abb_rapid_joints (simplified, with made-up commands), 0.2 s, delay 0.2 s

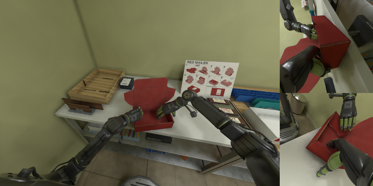R joints 59 28 -62 72 91 -75 -78, 519 -98 19, 15 0 -99, -31 95 -5, 96, tips 15 -12 123, 21 106 124, 4 106 126, -13 107 121, -27 102 104. L joints 6 23 -27 123 11 -54 -50, 481 118 53, 77 24 -59, -32 95 -2, 22, tips 14 -28 123, 21 -66 124, 4 -64 124, -12 -62 122, -27 -65 109. Torso joints 453. Base. Camera 102 15 580, 74 14 -66, 18 -98 0
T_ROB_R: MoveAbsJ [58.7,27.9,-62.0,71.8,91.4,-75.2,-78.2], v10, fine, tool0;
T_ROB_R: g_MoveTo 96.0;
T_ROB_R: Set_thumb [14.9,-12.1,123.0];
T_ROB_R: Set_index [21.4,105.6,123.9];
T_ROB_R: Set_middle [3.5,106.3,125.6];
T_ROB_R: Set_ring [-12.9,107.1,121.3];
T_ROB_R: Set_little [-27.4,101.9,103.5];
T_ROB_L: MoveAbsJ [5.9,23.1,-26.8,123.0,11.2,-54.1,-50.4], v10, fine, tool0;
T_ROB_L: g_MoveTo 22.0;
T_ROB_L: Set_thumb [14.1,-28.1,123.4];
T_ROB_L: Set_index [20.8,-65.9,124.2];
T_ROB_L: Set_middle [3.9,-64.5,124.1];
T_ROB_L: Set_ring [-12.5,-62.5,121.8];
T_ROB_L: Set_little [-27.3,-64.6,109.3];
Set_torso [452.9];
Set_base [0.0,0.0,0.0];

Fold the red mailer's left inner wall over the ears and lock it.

T_ROB_R: MoveAbsJ [58.7,27.4,-63.2,71.5,90.0,-75.1,-77.6], v30, fine, tool0;
T_ROB_R: Set_thumb [15.2,-12.7,123.1];
T_ROB_R: Set_index [21.4,106.0,124.0];
T_ROB_R: Set_middle [4.5,109.4,125.6];
T_ROB_R: Set_ring [-12.8,106.4,121.7];
T_ROB_R: Set_little [-28.0,104.4,101.8];
T_ROB_L: MoveAbsJ [4.6,24.1,-26.8,122.7,9.1,-51.3,-51.3], v30, fine, tool0;
T_ROB_L: g_MoveTo 0.1;
T_ROB_L: Set_thumb [17.2,-43.4,119.9];
T_ROB_L: Set_index [21.0,-58.2,123.4];
T_ROB_L: Set_middle [3.9,-61.6,124.0];
T_ROB_L: Set_ring [-12.5,-62.3,121.9];
T_ROB_L: Set_little [-27.3,-63.6,109.3];
Set_base [0.0,-0.1,0.0];
